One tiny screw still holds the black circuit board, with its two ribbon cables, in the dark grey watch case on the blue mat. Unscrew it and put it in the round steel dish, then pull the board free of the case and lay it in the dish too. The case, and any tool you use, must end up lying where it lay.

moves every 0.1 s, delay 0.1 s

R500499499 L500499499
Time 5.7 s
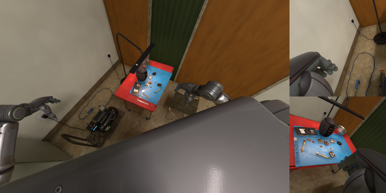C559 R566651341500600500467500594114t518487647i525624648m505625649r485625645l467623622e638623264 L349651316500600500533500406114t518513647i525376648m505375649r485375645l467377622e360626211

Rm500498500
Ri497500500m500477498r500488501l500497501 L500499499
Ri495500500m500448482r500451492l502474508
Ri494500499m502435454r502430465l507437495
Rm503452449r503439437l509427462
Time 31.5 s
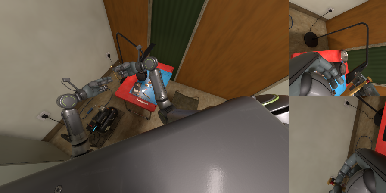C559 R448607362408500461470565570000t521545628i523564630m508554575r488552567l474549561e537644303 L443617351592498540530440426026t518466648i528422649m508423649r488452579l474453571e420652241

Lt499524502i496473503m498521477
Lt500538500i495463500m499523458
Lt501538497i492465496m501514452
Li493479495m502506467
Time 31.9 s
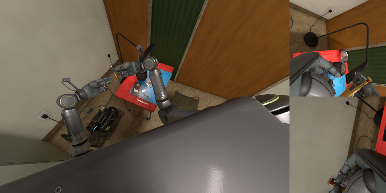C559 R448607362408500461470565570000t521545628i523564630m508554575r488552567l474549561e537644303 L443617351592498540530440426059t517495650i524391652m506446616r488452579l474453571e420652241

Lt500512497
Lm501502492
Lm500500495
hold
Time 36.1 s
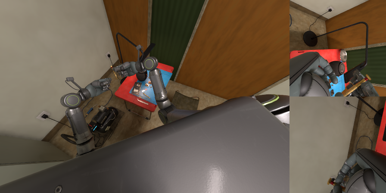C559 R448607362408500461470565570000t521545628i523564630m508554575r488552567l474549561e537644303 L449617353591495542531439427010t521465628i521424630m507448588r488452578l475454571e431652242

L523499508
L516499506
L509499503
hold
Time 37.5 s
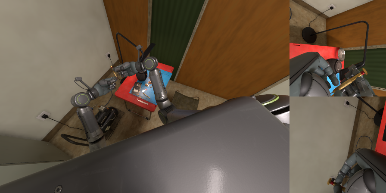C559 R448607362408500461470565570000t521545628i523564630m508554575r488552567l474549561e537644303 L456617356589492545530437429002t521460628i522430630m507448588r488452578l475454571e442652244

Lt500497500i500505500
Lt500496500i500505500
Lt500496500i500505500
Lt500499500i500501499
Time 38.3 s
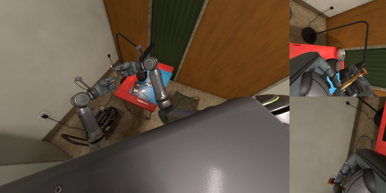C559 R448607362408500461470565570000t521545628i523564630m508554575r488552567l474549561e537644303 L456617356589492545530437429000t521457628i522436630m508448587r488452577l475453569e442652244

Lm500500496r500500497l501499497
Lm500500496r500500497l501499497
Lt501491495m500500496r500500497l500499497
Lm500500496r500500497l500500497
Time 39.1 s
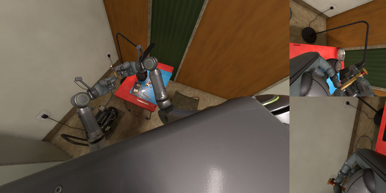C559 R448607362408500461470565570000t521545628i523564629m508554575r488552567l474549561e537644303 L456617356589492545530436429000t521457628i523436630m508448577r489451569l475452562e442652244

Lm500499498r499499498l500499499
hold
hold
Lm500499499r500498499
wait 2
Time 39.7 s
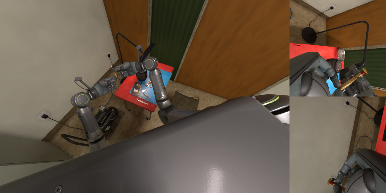C559 R448607362408500461470565570000t521545628i523564629m508554575r488552567l474549561e537644303 L456617356589492545530436429000t521457628i523436630m508446574r488449567l474451561e442652244

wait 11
Rt501506497
hold
hold
hold
hold
hold
hold
hold
hold
hold
hold
Lt501495497i500504498
Lt501500500i500501500
Lt500501500i500499500
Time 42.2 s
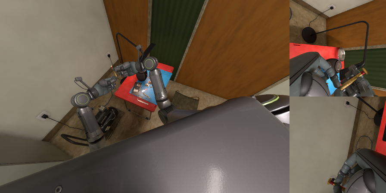C559 R448607362408500461470565570000t521545628i523564629m508554575r488552567l474549561e537644303 L456617356589492545530437429000t521457628i523436630m508446574r488449567l474451561e442652244

Lt500501500
Lt499502500i500498500
Lt500502500i500498500m500500501r500500501
Lt500505500i499493500m500501506r500501502l500502504
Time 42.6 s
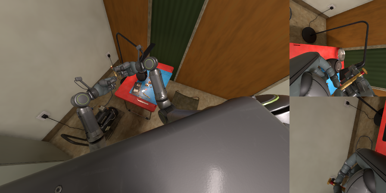C559 R448607362408500461470565570000t521545628i523564629m508554575r488552567l474549561e537644303 L456617356589492545530437429000t521458629i523435630m508446574r488449567l474451561e442652244

Lt500506499i498491499m500501507r500502507
Lt500504500m500500507r500502505l501502507
Lt500501500m500500507r500503505
Lt500499500m500501506r500502504l501501505
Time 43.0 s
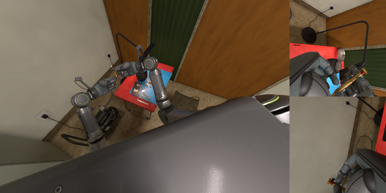C559 R448607362408500461470565570000t521545628i523564629m508554575r488552567l474549561e537644303 L456617356589492545530437429009t521464628i522426630m508447581r488451572l474453565e442652244

Lm500501505l500500502
Lr500500503l500500502
Lm500500502
Lr500499502
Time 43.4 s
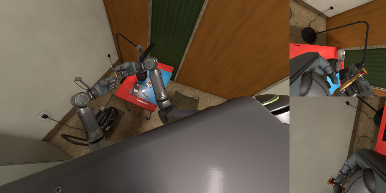C559 R448607362408500461470565570000t521545628i523564629m508554575r488552567l474549561e537644303 L456617356589492545530437429008t521463628i521425630m508448588r488453577l474453570e442652244

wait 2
R497499498 L498499498r500500501
R494499496 L496499497
R492500495 L495499496
R492500495 L495500496
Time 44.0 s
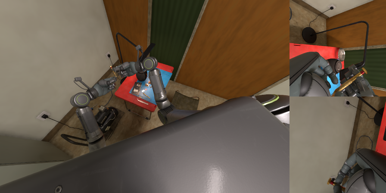C559 R447607361408500461470564570000t521545628i523564629m508554575r488552567l474549561e535644302 L455617356589492545530437429008t521463628i521425630m508448588r488452579l474453571e440652244

hold
hold
Rt501507496i501494496
hold
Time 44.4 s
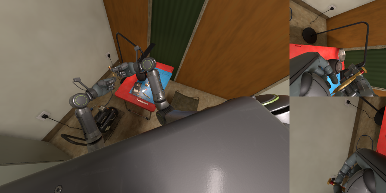C559 R446608361408500461470565570000t521545628i523564629m508554575r488552567l474549561e533644301 L454617355589492545530437429008t521463628i521425630m508448588r488452579l474453571e440652243

hold
R499499498
hold
R498499498
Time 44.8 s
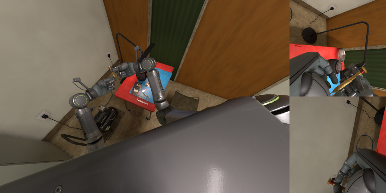C559 R445608360408500461470565570000t522545627i523564629m508554575r488552567l474549561e533644301 L454617355589492545530437429008t521463628i521425630m508448588r488452579l474453571e439652243

hold
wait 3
Lt500497500i500503500
Lt500496500i500505500
hold
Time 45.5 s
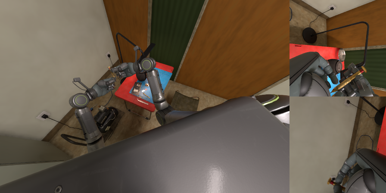C559 R445608360408500461470565570000t522545627i523564629m508554575r488552567l474549561e532644300 L454617355589492545530437429007t521462628i521426630m508448588r488452579l474453571e440652243

Lt500497500i501505500
Li501505500
Lt500498500i501505500
Lt499497500i500505500
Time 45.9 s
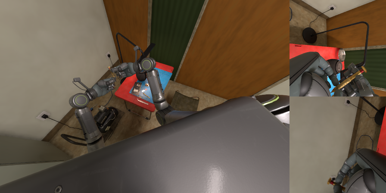C559 R445608360408500461470565570000t522545627i523564629m508554575r488552567l474549561e532644300 L454617355589492545530437429001t521458628i522432630m508448588r488452579l474453571e440652243

Lt500501500i500501500
Lt500498498i500503498m500500499r500500499l501500499
Lt501495496i501505496m500500496r500500496l501500497
Lt501493496i501506496
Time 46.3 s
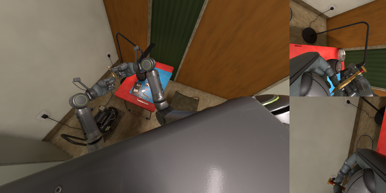C559 R445608360408500461470565570000t522545627i523564629m508554575r488552567l474549561e532644300 L454617355589492545530437429000t521458628i522434630m508448588r488452578l475453570e439652243

Lm500500496r500500496l501499497
Lt500493498i501506497m500500496r500500497l501499497
Lm500500496r500500497
Lm500500496r500500497l500500497
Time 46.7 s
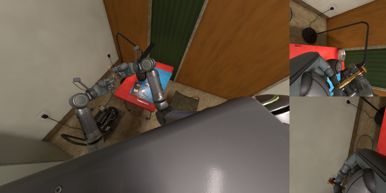C559 R445608360408500461470565570000t522545627i523564629m508554575r488552567l474549561e532644300 L454617355589492545530437429000t521457627i522435629m508448583r488452574l475453566e440652243

Li501507497m500500496r500499497l500500497
hold
Lt501494497m500500497r500499497l500499497
Lm500499497
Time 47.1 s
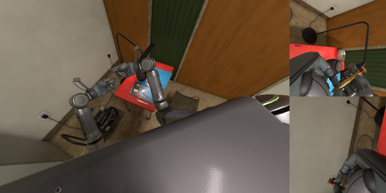C559 R445608360408500461470565570000t522545627i523564629m508554575r488552567l474549561e532644300 L454617355589492545530437429000t521456627i522435629m508448578r489452570l475452563e439652243

Lr499499498
Lm500499498r499499498l500499499
hold
Lr500498499
Rt500503498i500497498
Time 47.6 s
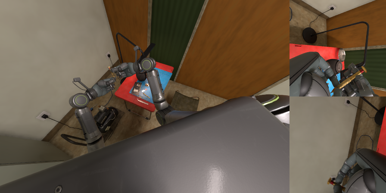C559 R445608360408500461470565570000t522545627i523564629m508554575r488552567l474549561e532644300 L454617355589492545530437429000t521456627i522435629m508447575r488451567l474451561e440652243

Rt501500500i500499500
Rt500499500i500501500
hold
Rt500499500i500502500
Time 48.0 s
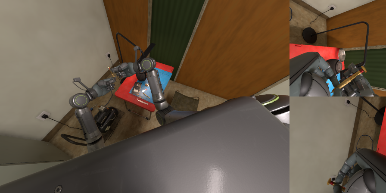C559 R445608360408500461470565570000t522544628i523565629m508554575r488552567l474549561e532644300 L454617355589492545530437429000t521456627i522435629m508447575r488449567l474451561e440652243

Rt500498500i500502500
Rt500495500i500505500m500500501r500500501
Rt500492500i499509500m500499506r500500504l501498503
Rt499494500i498508500m500498509r500497507l501498506
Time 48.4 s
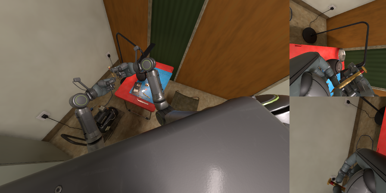C559 R445608360408500461470565570004t522540628i523570629m508553576r488551568l474549561e532644301 L454617355589492545530437429000t521456627i522435629m508447575r488449567l474451561e440652243

Rm500498509r500495506l500498504
Rm500500507r500498506l500499503
Rm500500505r500499505l500500502
Rr500501504
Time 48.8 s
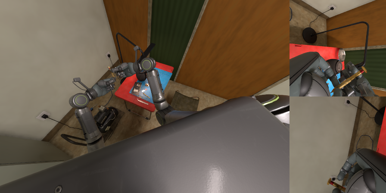C559 R445608360408500461470565570009t521537628i521575630m508552586r488548575l474547566e532644301 L454617355589492545530437429000t521456627i522435629m508447575r488449567l474451561e440652243

Rl501500502
Rr500500501l501500502
Rr500500501
Rl500500502
Rl500500502
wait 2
R516499506
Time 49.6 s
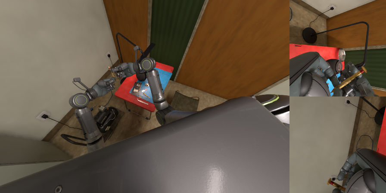C559 R445608360408500461470565570009t521536628i521575630m508552588r488548579l474547571e532644300 L454617355589492545530437429000t521456627i522435629m508447575r488449567l474451561e440652243

R532499512
R546499519
R549499520501500500500 L501499500
R537498514506497500500 L501501502501503502500
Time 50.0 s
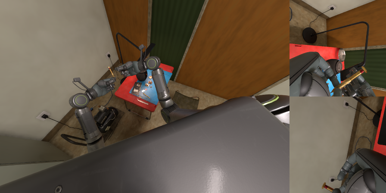C559 R456608365408500462471564571009t521536628i521575630m508552588r488548579l474547571e546644307 L454617355589492545530437429000t521456627i522435629m508447575r488449567l474451561e440652243

R522497507512495500500 L502503504501505505500
R509496501517492500500 L504505507501508509500
R503495499521491500500 L505507509501510512500
R501495499523490500500 L505508510501512513500
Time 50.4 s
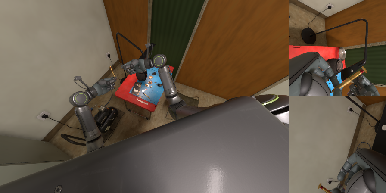C559 R461607366410505457467556576009t521536628i521575630m508552588r488548579l474547571e553643310 L455619356591496540530439427000t521456627i522435629m508447575r488449567l474451561e437652245

R501495499525490500500 L505508510502513514500
R502495499525490499500 L504508509502513513500
R502495499525490499500 L504507509502513513500
R502495499525490500500 L503506509502513513500
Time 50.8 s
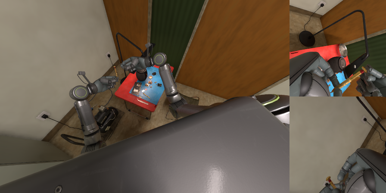C559 R462607366416519450457533584009t521536628i521575630m508552588r488548579l474547571e554641313 L457622359596510526527445421000t521456627i522435629m508447575r488449567l474451561e432649253

R502496499525490500500 L501506508502513514500
R502496500525490500500 L500506508502514513500
R502497501525491500500 L499505507502514513500
R502496501525491500500 L499504507502514513500
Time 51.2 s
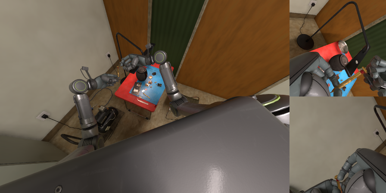C559 R463606366421533448448510585009t521536628i521575630m508552588r488548579l474547571e555640315 L457625361596523512523450416000t521456627i522435629m508447575r488449567l474451561e427645260

R502497502525491500500 L498503507503514513500
R502496502525491500500 L497502506503514512500
R502497503525491500500 L495501506503514512500
R503497503526492500500 L494500506502514512500
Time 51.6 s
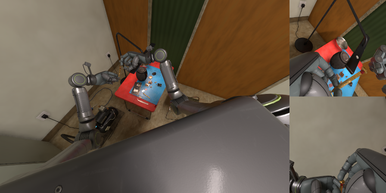C559 R464606367426547451440488579009t521536628i521575630m508552588r488548579l474547571e556639318 L456627363593536499516455412000t521456627i522435629m508447575r488449567l474451561e422641267

R503497504526492500500 L493499505502515512500
R503497505526492500500 L493499505502515511500
R503496505525492500500 L492498505503515511500
R502497506525492501500 L491497505503515510500
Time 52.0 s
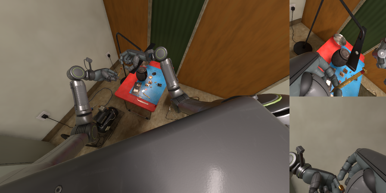C559 R465606369430559460434467567009t521536628i521575630m508552588r488548579l474547571e557637320 L454628364587547486507459409000t521456627i522435629m508447575r488449567l474451561e418636275

R502496506525492501500 L490496504503515510500
R501497506525493501500 L490495503503514509500
R499500505523494500500 L491495502502512508500
R493507501517495500500 L493495501502510506500
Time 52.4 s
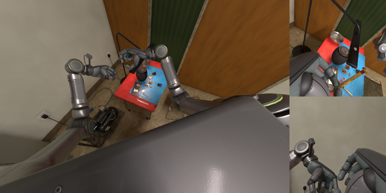C559 R466606372432568472429451551009t521536628i521575630m508552588r488548579l474547571e558636322 L451627365579556474497462408000t521456627i522435629m508447575r488449567l474451561e414631281

R487513497510497500500 L494495501502508505500
R487512496
R491508496
R497502498501500500500 L499499499500501501500
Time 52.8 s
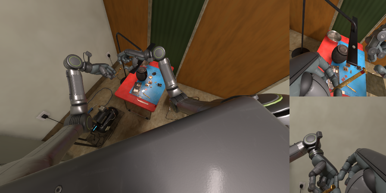C559 R462609372433570476428447545009t521536628i521575630m508552588r488548579l474547571e555637320 L449626365575559470492463408000t521456627i522435629m508447575r488449567l474451561e413629283

hold
R500499499
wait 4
R500499498
hold
hold
hold
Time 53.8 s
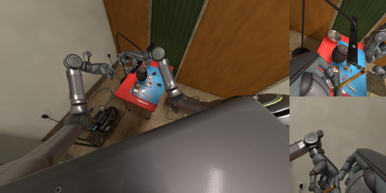C559 R462610371433570476428447545009t521536628i521575630m508552588r488548579l474547571e554638319 L449627365574560469492462408000t521456627i522435629m508447575r488449567l474451561e412628284

R494504498501501501500
R488509496501502501500
R482516494
R479520492501501501500
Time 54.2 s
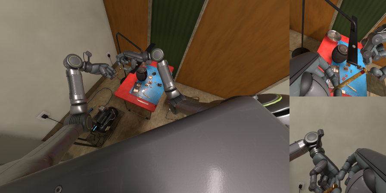C559 R459612371432570477429446545009t521536628i521575630m508552588r488548579l474547571e551639316 L449627365574560469492462408000t521456627i522435629m508447575r488449567l474451561e412628284

R478521492
R479521492
R482517493
R486513495
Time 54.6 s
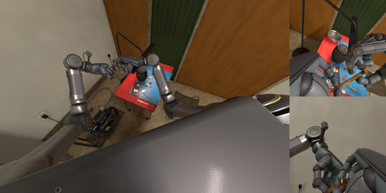C559 R453619369432570478429445545009t521536628i521575630m508552588r488548579l474547571e544642310 L449627365574560469492462408000t521456627i522435629m508447575r488449567l474451561e412628284

R491508496
Lt501494498i502507495
hold
hold
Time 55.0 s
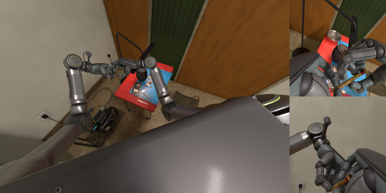C559 R451621368432570478429445545009t521536628i521575630m508552588r488548579l474547571e542642308 L449627365574560469492462408000t521457627i523435629m508447575r488449567l474451561e413628284

hold
Rt500503500i500497500
Rt500504500i500495500
hold
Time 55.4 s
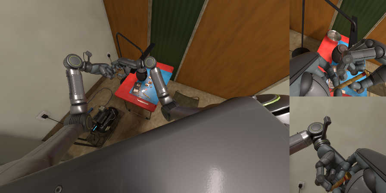C559 R450621368432570478429445545006t521539628i521573630m508552588r488548579l474547571e541642308 L449627365574560469492462408000t521457628i523435629m508447575r488449567l474451561e412628284

Rt500503500i501495500
Ri501495500
Ri501495500
Rt500503500i500495500
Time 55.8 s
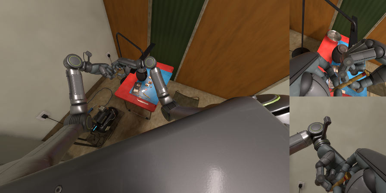C559 R450621368432570478429445545000t521541628i522567630m508552588r488548579l474547571e541642308 L449627365574560469492462408000t521457628i523435629m508447575r488449567l474451561e412628284

Rt500503500i500495500
Rt500499500i500499500
Rt501502499i501497498m500500499r500500499l500500499
Rt501505497i501495496m500500497r500500496l501500497 Li500506497
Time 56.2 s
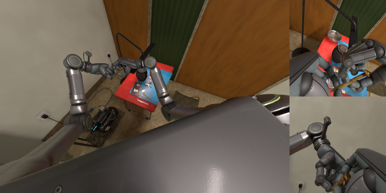C559 R450621368432570478429445545000t521541628i522566630m508552588r488548579l474547571e541642308 L449627365574560469492462408000t521457628i523435629m508447575r488449567l474451561e412628284

Rt501508496i501493495m500500496
Rm500500496r500500496l501501497
Rt501508496i502492496m500500496r500500497l501501497
Rt501508497m500500496r500500497
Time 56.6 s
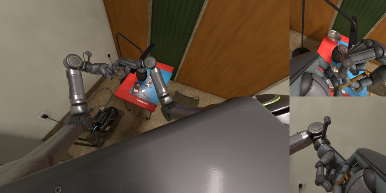C559 R450621368432570478429445545000t521543627i522565629m508552583r488548574l475548567e541642308 L449627365574560469492462408000t521457628i522435629m508447575r488449567l474451561e413628284

Rm500500496r500500497l500500497
Rm500500496r500501497l500500497
Rm500500496r500501497
Rt501508496r500501497l500501497
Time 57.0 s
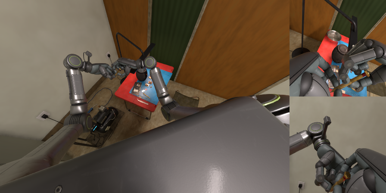C559 R450621368432570478429445545000t521544627i523565630m508552578r489549570l475548563e541642308 L449627365574560470492462408000t520457628i522435629m508447575r488449567l474451561e413628284

Rm500501497r500501497 Lt502493496
hold
hold
R501499500m500501499r499502499l500501499
hold
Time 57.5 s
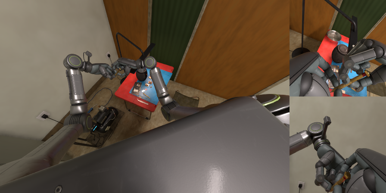C559 R450621368432570478429445545000t521544627i523565630m508553575r489549568l474549561e541642308 L449627365574560470492462408000t521457628i522435629m508447575r488449567l474451561e413628284

R501500501
R501500501
R501500501
hold
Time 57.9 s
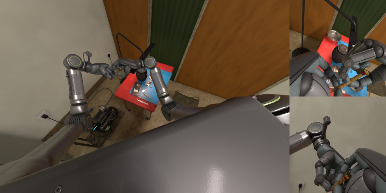C559 R451621368432570478429445545000t521544627i523565630m508554574r488551567l474550560e542642308 L449627365574560470492462408000t521457628i522435629m508447575r488449567l474451561e413628284

hold
hold
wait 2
Lt501496498i501503499
Lt500500501i500501500
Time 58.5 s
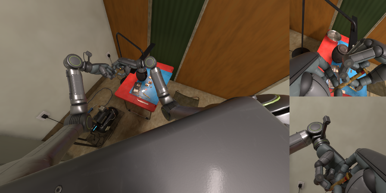C559 R451621368432570478429445545000t521544627i523565630m508554574r488551567l474550560e542642308 L449627365574560469492462408000t521457628i522435629m508447575r488449567l474451561e413628284

Lt500501500i500499500
hold
Lt500501499i500499499
Lt500501499i500499499
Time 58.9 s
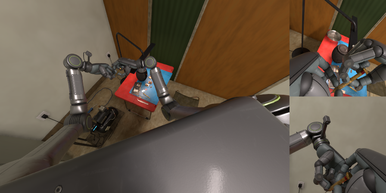C559 R451621368432570478429445545000t521544627i523565630m508554574r488551567l474550560e542642308 L449627365574560469492462408000t521458628i522434629m508447575r488449567l474451561e412628284

Lt500505500i499495500m500500501r500500501l500500501
Lt500507500i499490500m500501506r500502505l500501502
Lt500505501i499492501m500501507r500501504l501502506
Lm500500507r500502508l500502504
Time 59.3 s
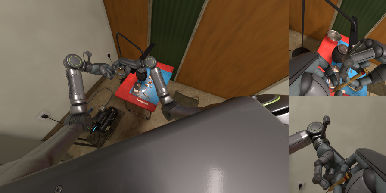C559 R451621368432570478429445545000t521544627i523565630m508554574r488551567l474550560e542642308 L449627365574560469492462408009t521464628i521427629m508448578r488451570l474451562e412628284

Lm499500507l501503504
Lm499501506r500501506l501502504
Rt502508496 Lm500501505
Lr500500502
